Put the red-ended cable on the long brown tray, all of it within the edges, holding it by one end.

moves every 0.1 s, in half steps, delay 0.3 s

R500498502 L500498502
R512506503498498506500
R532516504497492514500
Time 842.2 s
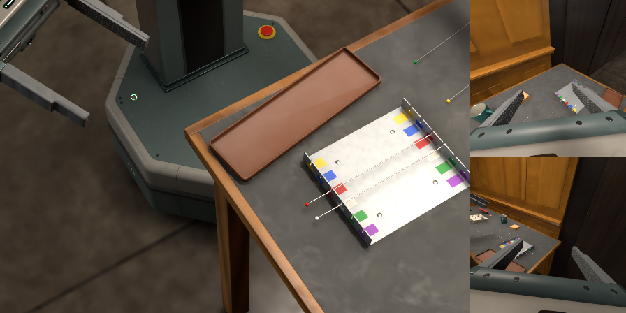C559 R461699399584526453452498412128e361751452 L602705448495546411400494503128e647738543

R556530505493486524500
R574540506492482533500
R587546507490480539500
R591550509490478541492
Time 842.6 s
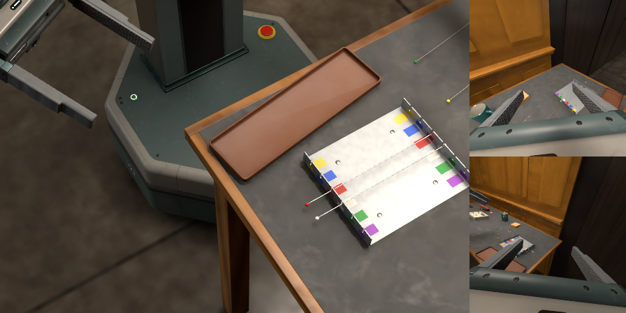C559 R464701399584529455454495411128e361749451 L602705448495546411400494503128e647738543

R587548509490478541500
R579546507490480539500
R572544506492482537484
R574544506492482537500e546260463
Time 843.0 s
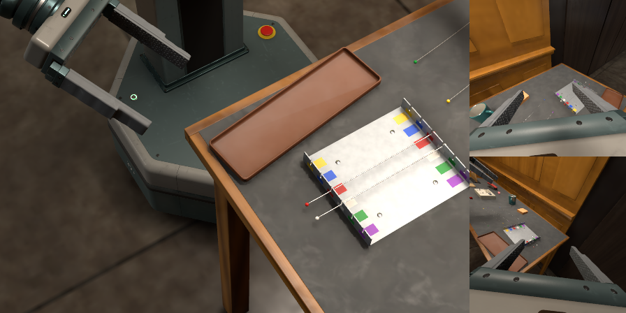C559 R479709400581545463467482407120e357730445 L602705448495546411400494503128e647738543

R578546505490480537484e582270455
R587550507490478539500e617288443
R591552507490478541483e643308438
R588556505490478541500e661336438
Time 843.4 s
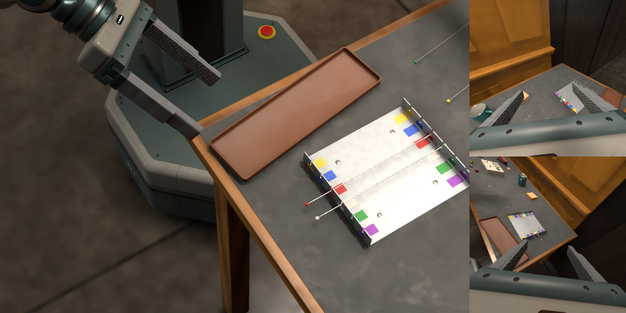C559 R492717400572562469484471406088e361683437 L602705448495546411400494503128e647738543

R586556503490476541484e673364442
R580562501490476541500e677390448
R578566497490476541483e679418447
R572572496490478541500e669460442
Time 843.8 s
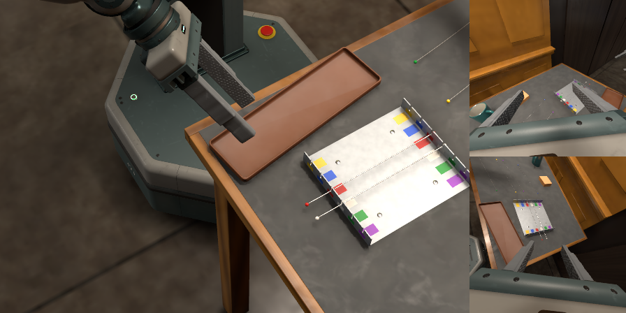C559 R505726401561575473501465406057e378659430 L602705448495546411400494503128e647738543

R566576492490478541494e656498435
R555580489490478541500e642532432
R547584485490478541500e630550432
R535580484490480537500e613556441
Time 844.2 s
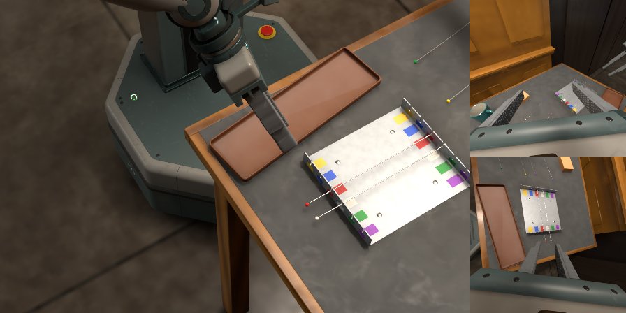C559 R519739400542587475525463411032e414644419 L602705448495546411400494503128e647738543

R527572484492482531500e598548456
R517556487493488522500e570538470
R510540491e549530481
R504524496498496506500e523524487
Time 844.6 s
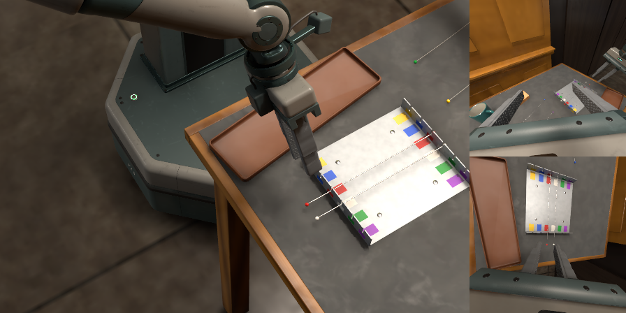C559 R526751397527593475541466416032e429649411 L602705448495546412400493503128e647738543

hold
R498504500
R498500500
hold
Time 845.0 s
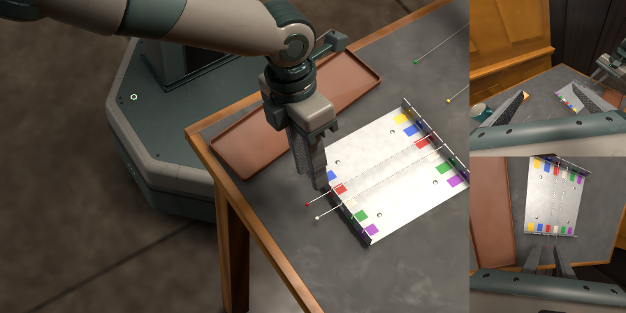C559 R528758396520595474548468419032e439654407 L602705448494546411400493503128e647738543

hold
hold
hold
R498496502
R496496502
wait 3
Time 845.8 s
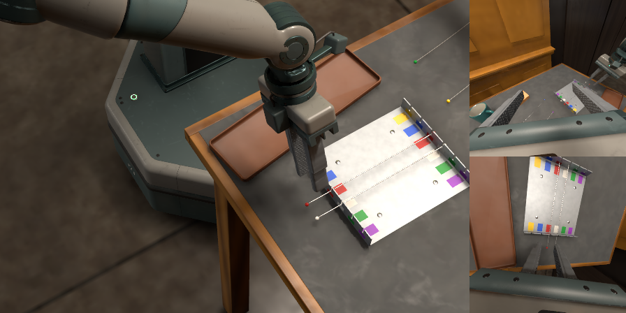C559 R528758395520595474548468419032e439655406 L602705448494546411400493503128e647738543

R502516496500500500487
R505532490498500500484e515532483
R509548485e519548477
R511550485e519554475
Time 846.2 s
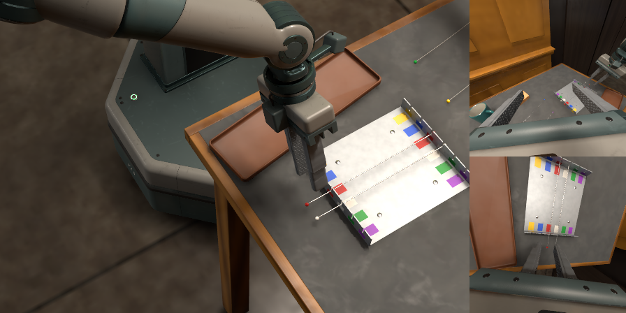C559 R528758395520594474548468419028e438655406 L602705448494546411400493503128e647738543

R509544487e515546479
R506532492500500500500e509538483
R502520496e507524490
R500510498
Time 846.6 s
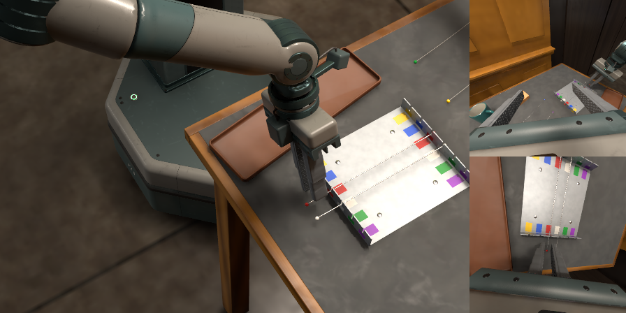C559 R529765393520594474548467419016e441661404 L602705448494546411400493503128e647738543

R500504500
hold
hold
R498498500500500500484
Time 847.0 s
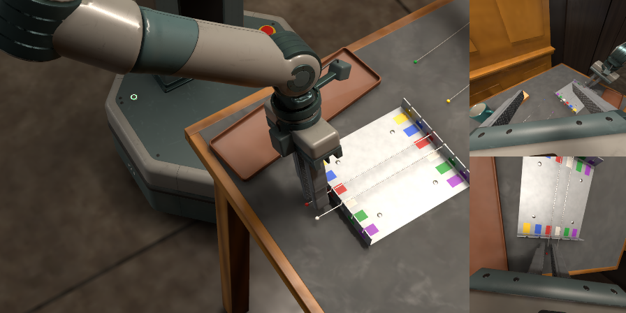C559 R530769392520595474548467419016e442665402 L602705448494546411400493503128e647738543

hold
hold
hold
hold
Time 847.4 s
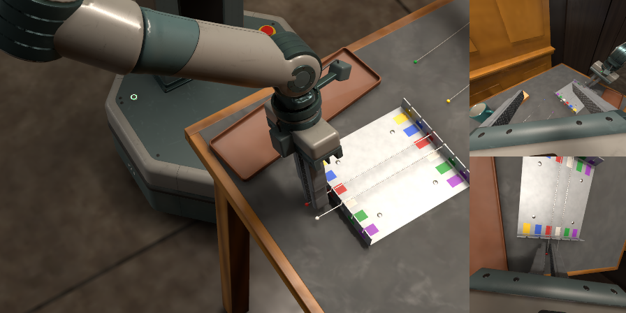C559 R530769392520595474549467419000e442665402 L602705448494546411400493503128e647738543

hold
R500488502
R502474504
R510452507e498484506
R517434513e498486506
R521422517e500482508
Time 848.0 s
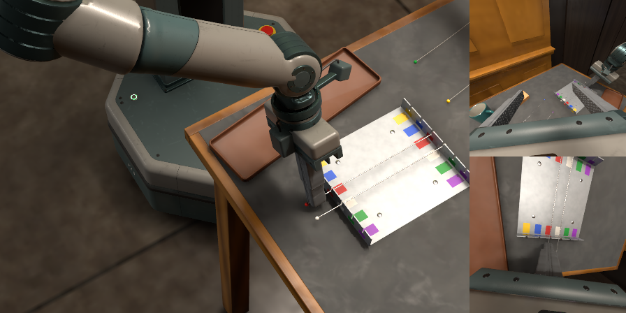C559 R530769392520595474548468419000e442665402 L602705448494546411400493503128e647738543

R523414517e500482508
R517416511e499478510
R508424508e495476510
R502440504e494482508
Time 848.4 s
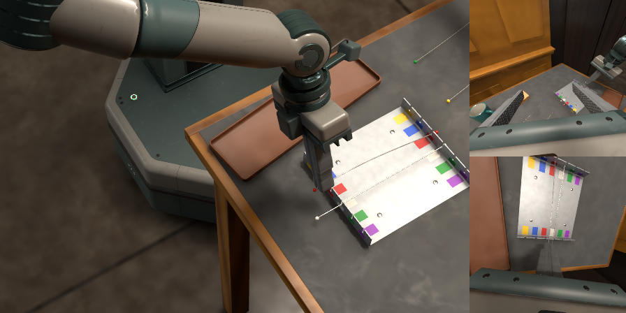C559 R533758394520594474548467419000e441662403 L602705448494546411400493503128e647738543

R498456502e494484508
hold
R498488500
hold
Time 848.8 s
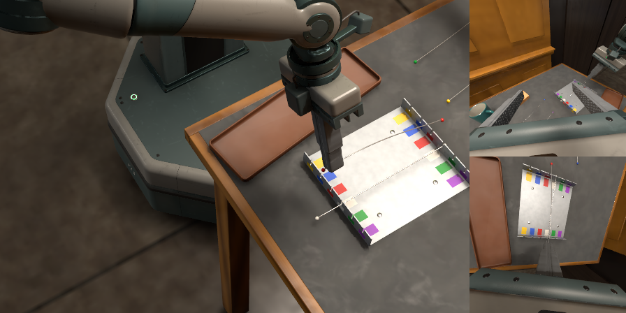C559 R535746395520594474549467419000e440657405 L602705448494546411400493503128e647738543

hold
R498498502
hold
hold
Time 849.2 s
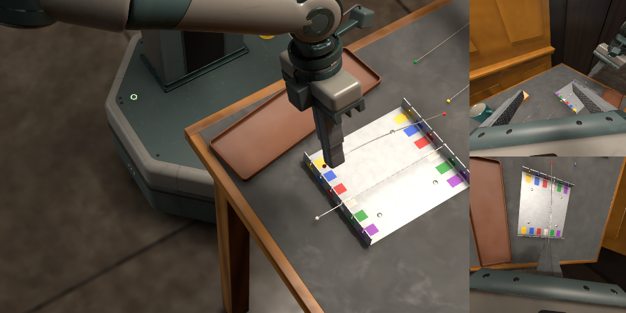C559 R535744395520595474549468419000e440657406 L602705448494546411400493503128e647738543

hold
hold
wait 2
R483498513500498500500
R463500526500496500500
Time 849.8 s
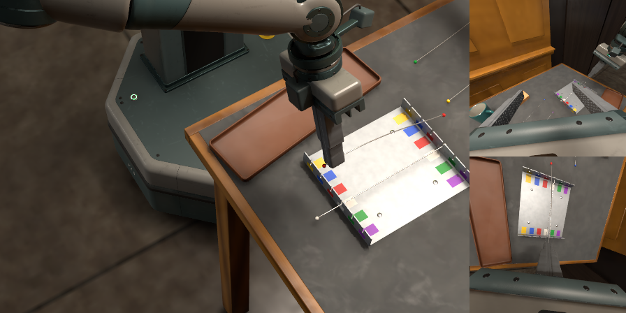C559 R535744395520595474549468419000e440657406 L602705448494546411400493503128e647738543

R436500544500494502500
R415500557500490502500e424502506
R404500566502488504500e416504509
R400504568502488504500e413510511
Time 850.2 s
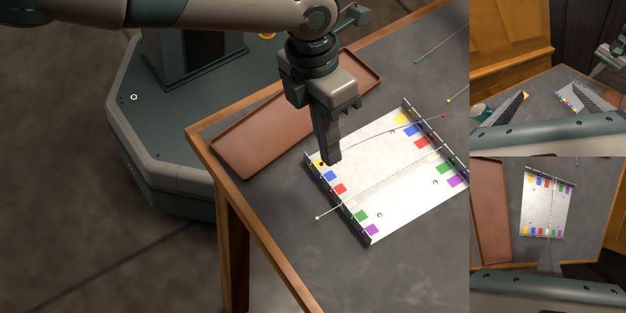C559 R532744397520595474550468419000e436656406 L602705448494546411400493503128e647738543

R402522568502488504500e420514511
R410542563502488504500e432524506
R427568552502490504500e455540493
R446588539502490504500e483538487
